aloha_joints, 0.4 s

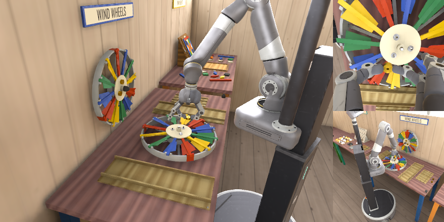R joints 2 21 36 133 -34 37 12, 396 199 918, 2 0 -100, 85 52 2, 20, tips 0 -24 157, 30 95 176, 0 19 160, -30 99 175. Torso joints 769. Base. Camera -291 1059 1520, 63 -63 -46, -70 -71 2
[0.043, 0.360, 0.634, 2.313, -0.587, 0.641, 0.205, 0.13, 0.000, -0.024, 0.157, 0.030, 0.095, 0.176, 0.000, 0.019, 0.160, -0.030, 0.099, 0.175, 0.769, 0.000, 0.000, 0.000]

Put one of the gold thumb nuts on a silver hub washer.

[-0.162, 0.470, 0.600, 2.251, -0.696, 0.610, 0.316, 0.03, 0.000, -0.019, 0.155, 0.030, 0.094, 0.177, 0.000, 0.010, 0.156, -0.030, 0.099, 0.175, 0.769, 0.000, 0.000, 0.000]
